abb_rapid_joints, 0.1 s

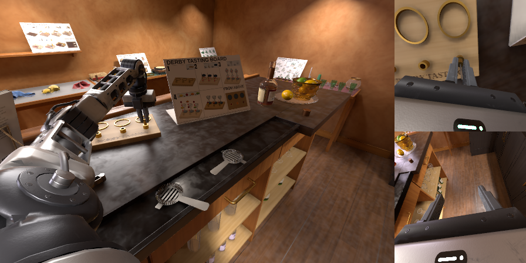R joints 112 64 -89 119 63 -65 -125, 530 -232 247, 84 12 -53, 14 -99 0, 76. L joints 44 75 -14 56 -121 99 19, 374 692 63, 11 13 -98, 76 -64 0, 11. Torso joints 480. Base. Head 48 30. Camera 101 67 378, 58 64 -50, 74 -67 0
T_ROB_R: MoveAbsJ [111.7,64.0,-89.4,119.1,63.1,-65.0,-125.2], vmax, fine, tool0;
T_ROB_R: g_MoveTo 76.4;
T_ROB_L: MoveAbsJ [44.0,74.8,-14.3,56.3,-120.6,98.8,18.6], vmax, fine, tool0;
T_ROB_L: g_MoveTo 11.0;
Set_torso [479.6];
Set_base [0.0,0.0,0.0];
Set_head [47.9,30.0];

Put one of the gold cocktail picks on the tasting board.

T_ROB_L: MoveAbsJ [42.6,75.0,-14.0,56.5,-120.0,97.9,18.8], vmax, fine, tool0;
T_ROB_L: g_MoveTo 8.2;
Set_base [-0.3,0.0,0.0];
Set_head [47.8,30.0];
